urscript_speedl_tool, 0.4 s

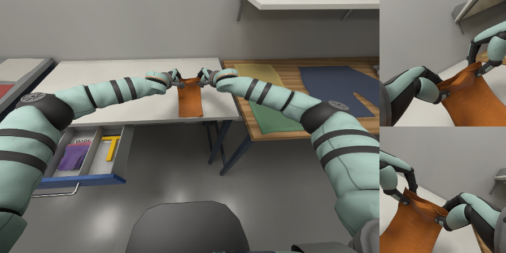R 45 387 535, -43 85 32, -5 -38 92, 0, tips 14 35 103, 18 47 104, 4 47 104. L -41 389 530, 39 85 37, 5 38 -93, 0, tips 13 -36 103, 17 -48 105, 4 -47 104. Base. Head -3 45. Camera 1313, 1 82 57, 100 -1 0

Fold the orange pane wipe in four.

speedl(in_tool([0.001, -0.020, -0.006, -0.06, 0.00, -0.03]), a=5) # right
rq_move(255) # right
set_thumb([0.000, 0.000, 0.000]) # right
set_index([0.000, 0.000, 0.000]) # right
set_middle([0.000, 0.000, 0.000]) # right
speedl(in_tool([0.003, 0.019, -0.008, 0.06, 0.00, 0.03]), a=5) # left
rq_move(255) # left
set_thumb([0.000, 0.000, 0.000]) # left
set_index([0.000, 0.000, 0.000]) # left
set_middle([0.000, 0.000, 0.000]) # left
set_base([0.000, 0.000, 0.000])
set_head([0.00, 0.00])
